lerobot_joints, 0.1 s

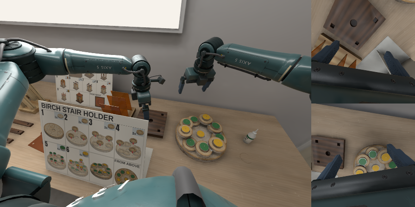R joints 97 18 -95 71 -91 77 33, 597 -63 215, 23 8 -97, 34 -94 1, 110. L joints 101 36 -106 99 -83 79 -3, 466 143 164, 0 -1 -100, -91 -42 0, 110. Torso joints 430. Base. Head 12 42. Camera 111 17 544, 72 15 -67, 20 -98 0
{"right_j1.pos": 96.7, "right_j2.pos": 17.8, "right_j3.pos": -95.1, "right_j4.pos": 70.5, "right_j5.pos": -90.9, "right_j6.pos": 77.4, "right_j7.pos": 33.1, "right_grip.pos": 100, "left_j1.pos": 100.8, "left_j2.pos": 35.8, "left_j3.pos": -106.3, "left_j4.pos": 99.4, "left_j5.pos": -82.7, "left_j6.pos": 78.5, "left_j7.pos": -3.2, "left_grip.pos": 100, "t1.pos": 429.5, "forward.pos": 0.0, "left.pos": 0.0, "turn_left.pos": 0.0, "pan.pos": 11.7, "tilt.pos": 42.3}

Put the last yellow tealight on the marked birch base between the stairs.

{"right_j1.pos": 96.9, "right_j2.pos": 17.1, "right_j3.pos": -94.8, "right_j4.pos": 69.2, "right_j5.pos": -90.9, "right_j6.pos": 77.4, "right_j7.pos": 32.0, "right_grip.pos": 100, "left_j1.pos": 100.8, "left_j2.pos": 35.8, "left_j3.pos": -106.3, "left_j4.pos": 99.4, "left_j5.pos": -82.6, "left_j6.pos": 78.5, "left_j7.pos": -3.2, "left_grip.pos": 100, "t1.pos": 429.5, "forward.pos": 0.0, "left.pos": 0.1, "turn_left.pos": 0.0, "pan.pos": 11.7, "tilt.pos": 42.3}
